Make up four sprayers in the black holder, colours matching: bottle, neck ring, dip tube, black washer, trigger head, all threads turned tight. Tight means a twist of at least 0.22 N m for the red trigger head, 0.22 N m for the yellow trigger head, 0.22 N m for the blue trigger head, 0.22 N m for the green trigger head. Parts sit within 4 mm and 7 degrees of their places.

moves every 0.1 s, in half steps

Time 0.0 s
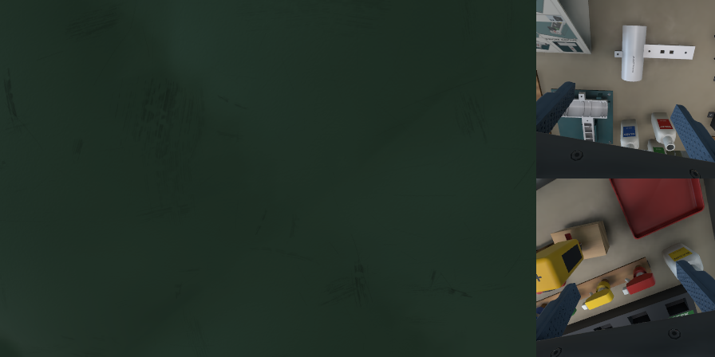C521 R536588553500600500600500491110e533578435 L366572527500600500600500491110e316521410

R502496496 L502496496
R504472512504500499500
R506432535512500499500
R507404550517500500500
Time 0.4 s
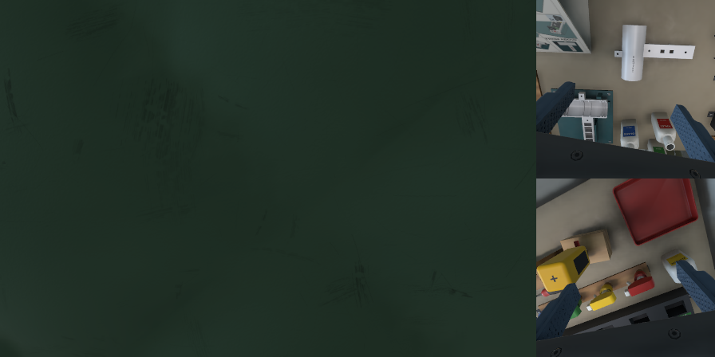C521 R536581557501600504600500491110e533575438 L366572527500600500600500491110e316521410

R505396551517500500500
R506396545517500500500
R506392545519500499500
R507394540518500497500
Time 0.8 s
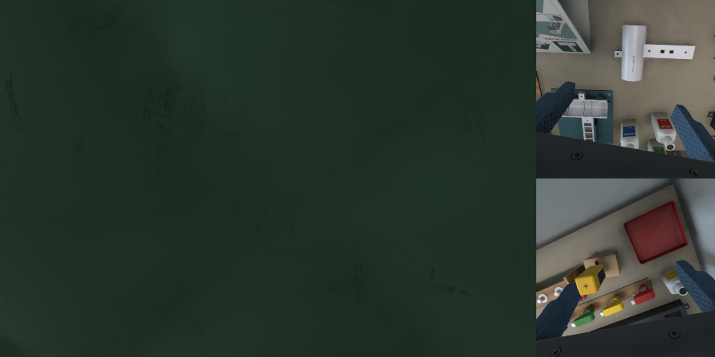C521 R537556569501598518600500491110e534566448 L366572527500600500600500491110e316521410

R506390538518500497500
R506390535517500500500
R505390534517500500500
R505404526516500498500
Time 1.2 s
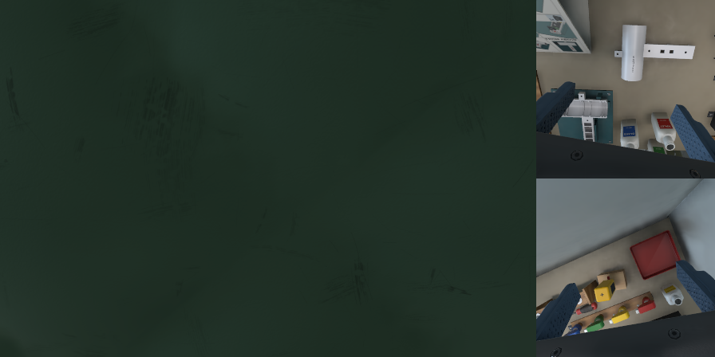C521 R538533578503595531600500491110e535555456 L366572527500600500600500491110e316521410

R505426516512500499500
R504454509507500500500
R503480500
hold
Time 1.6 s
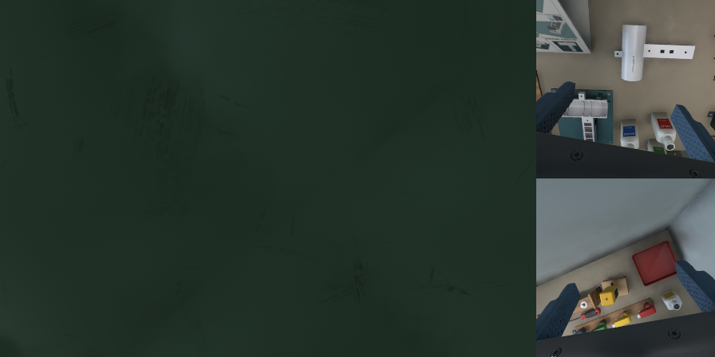C521 R538525580503594535600500491110e536550460 L366572527500600500600500491110e316521410

hold
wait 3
R504494495
hold
R505496496
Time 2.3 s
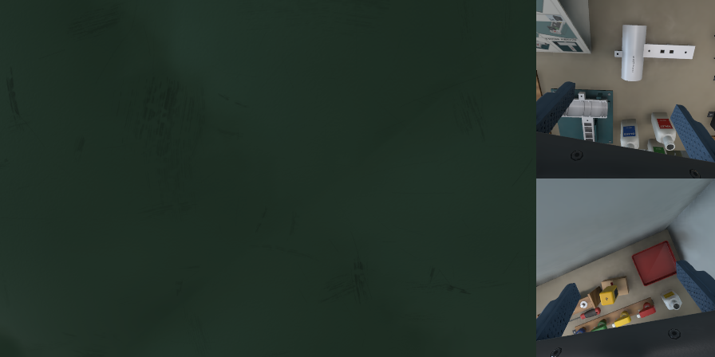C521 R538525579503594535600500491110e536551460 L366572527500600500600500491110e316521410

hold
hold
hold
B500502500
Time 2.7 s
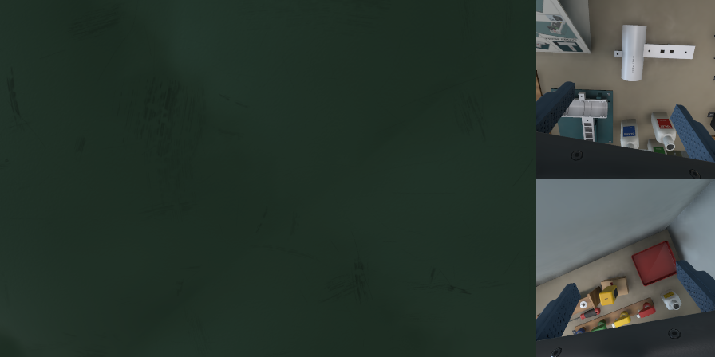C521 R538525579503594535600500491110e536551460 L366572527500600500600500491110e316521410

R502496496 B499506500
B498510500
B497514500
B496519500
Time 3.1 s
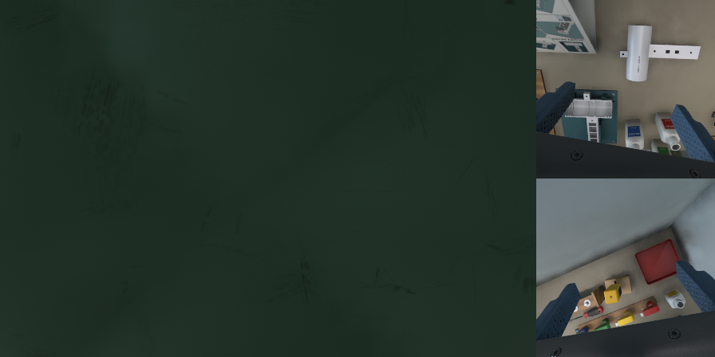C521 R533525579503594535600500491110e531551459 L361572526500600500600500491110e312521409

B495523500
B495526500
L503496498 B494529500
B493533500
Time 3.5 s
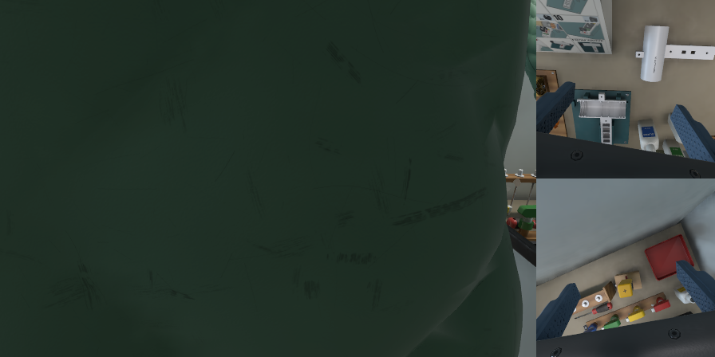C521 R521525577503594535600500491110e520551458 L349572525500600500600500491110e300521408

B493536500
B493538500
B492540501
B491543501
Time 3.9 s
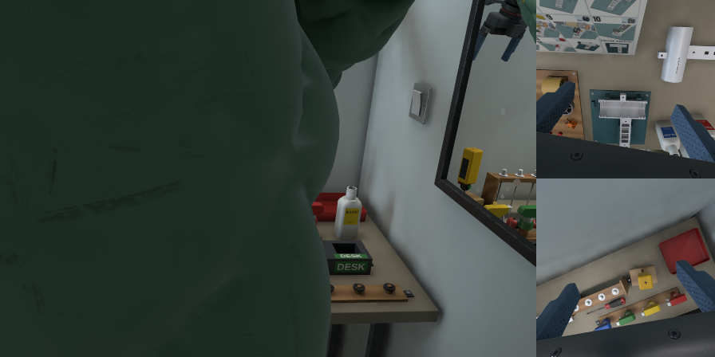C521 R503525576503594535600500491110e503551456 L331572523500600500600500491110e284521406

B491544500
B491544500
B491546501
B491546500
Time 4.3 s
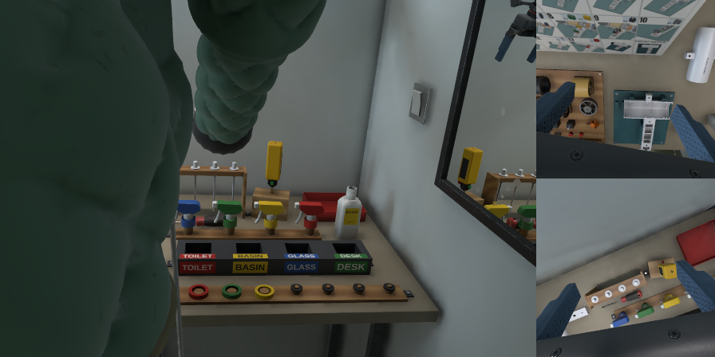C521 R485525573503594535600500491110e483551454 L313572521500600500600500491110e263521404

B491545500
B491544500
B492543500
B492543500
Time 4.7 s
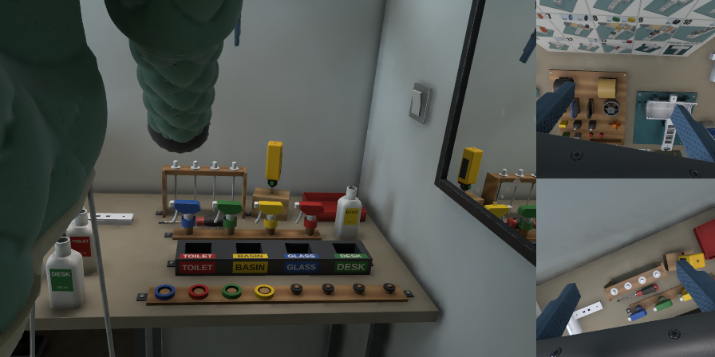C521 R464525571503594535600500491110e463551452 L291572519500600500600500491110e244521402

B492540500
B492537501
B492536501
B494533500
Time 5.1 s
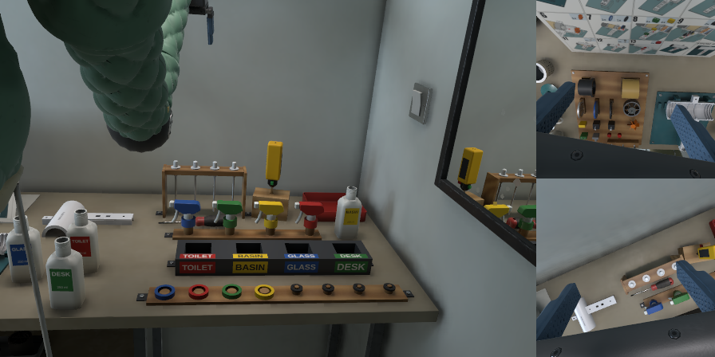C521 R446525569503594535600500491110e446551450 L274572516500600500600500491110e226521399

B495529500
B495525500
B495522500
B496518500
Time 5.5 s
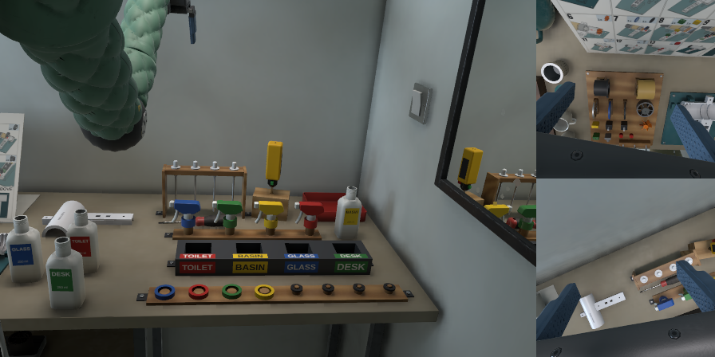C521 R436525568503594535600500491110e435551449 L263572515500600500600500491110e215521398

B497513500
B498509500
B499505500
hold
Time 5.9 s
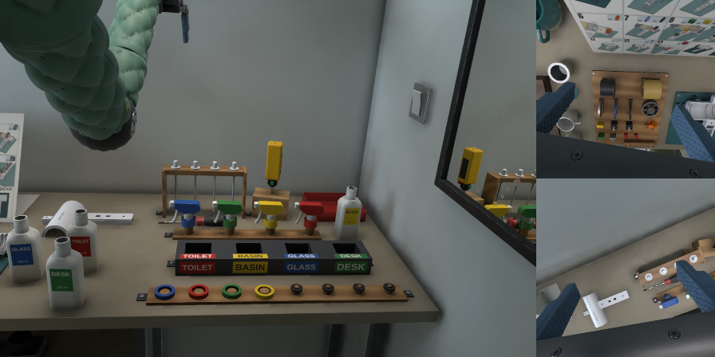C521 R432525568503594535600500491110e430551448 L260572515500600500600500491110e210521398

hold
hold
hold
hold
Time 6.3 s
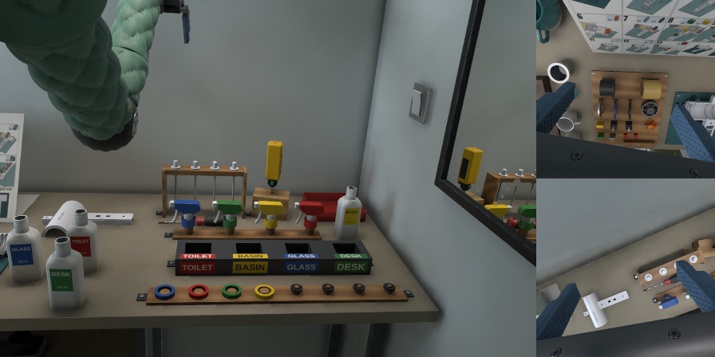C521 R433525568503594535600500491110e430551448 L260572515500600500600500491110e210521398

hold
L502496496
R502492496503500500500e508492507
R500484497504500499500e518494507
